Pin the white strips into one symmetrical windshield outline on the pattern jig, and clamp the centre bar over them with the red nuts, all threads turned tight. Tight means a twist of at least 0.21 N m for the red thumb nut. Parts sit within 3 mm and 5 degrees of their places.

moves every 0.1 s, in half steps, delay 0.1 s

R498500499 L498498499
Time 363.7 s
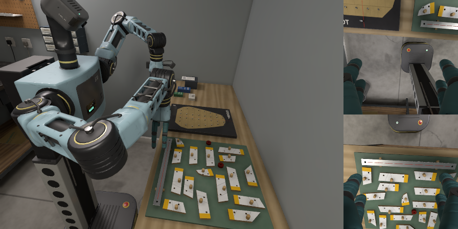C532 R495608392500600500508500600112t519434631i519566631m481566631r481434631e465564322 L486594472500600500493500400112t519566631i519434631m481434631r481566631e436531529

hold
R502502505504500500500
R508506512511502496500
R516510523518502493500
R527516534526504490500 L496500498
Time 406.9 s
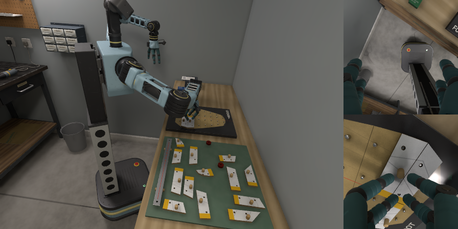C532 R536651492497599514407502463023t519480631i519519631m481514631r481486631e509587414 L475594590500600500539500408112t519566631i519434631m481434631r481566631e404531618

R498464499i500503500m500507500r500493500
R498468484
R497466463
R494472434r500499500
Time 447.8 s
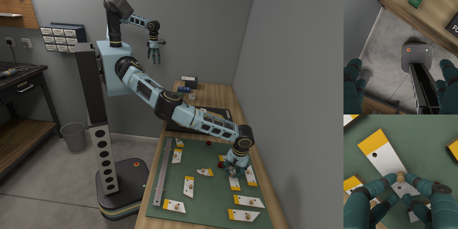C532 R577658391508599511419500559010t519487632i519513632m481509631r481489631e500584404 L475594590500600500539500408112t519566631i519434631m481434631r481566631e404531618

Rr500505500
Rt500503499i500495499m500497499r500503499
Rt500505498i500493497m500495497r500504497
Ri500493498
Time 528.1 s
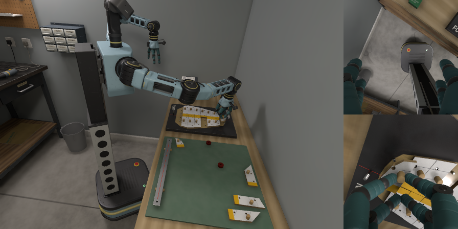C532 R587648493494599513408500462009t519488631i519513631m481507631r481493630e524589447 L475594590500600500539500408112t519566631i519434631m481434631r481566631e404531618

R497522497
R496518498501500498500
R498514499
R498512499
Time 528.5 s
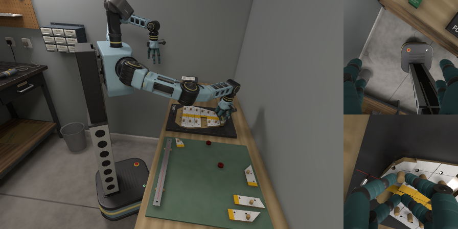C532 R587652493496599514407501463009t519488631i519513631m481507631r481493630e523591446 L475594590500600500539500408112t519566631i519434631m481434631r481566631e404531618

R498510499
R496510498
R496512498
hold
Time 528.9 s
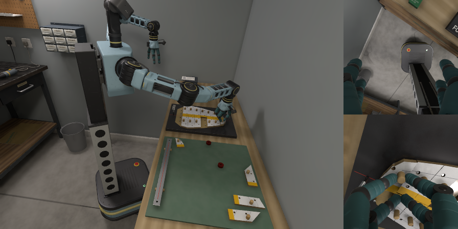C532 R587654493497599514407502463009t519488631i519513631m481507631r481493630e523592446 L475594590500600500539500408112t519566631i519434631m481434631r481566631e404531618

hold
hold
hold
hold
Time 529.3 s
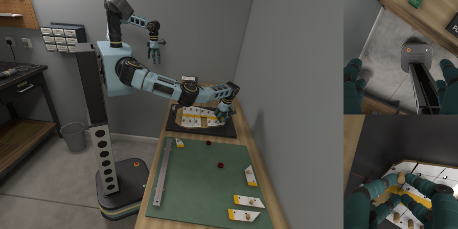C532 R587655493496599514407502463009t518488631i519513631m481507631r481493630e523592447 L475594590500600500539500408112t519566631i519434631m481434631r481566631e404531618

Rt500502499i500497499m500498499r500502499
R498496499t500501500i500501500m500499500r500499500
R498488499t500498500i500502500m500502500r500498500
R498478499t500496500i500504500m500505500r500496500
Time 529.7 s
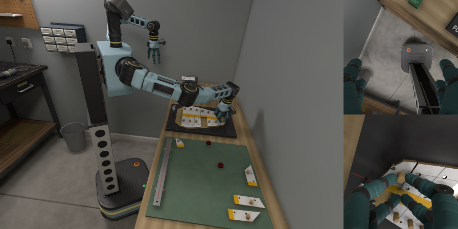C532 R587655493496599514407502463010t518487631i519514631m481507631r481492631e523592447 L475594590500600500539500408112t519566631i519434631m481434631r481566631e404531618

R496460498t500489500i500510500m500514500r500487500
R496450498t500489500i500510500m500515501r500486501
R498452499t500493500i500506500m500512500r500488500
R496464498r500493500
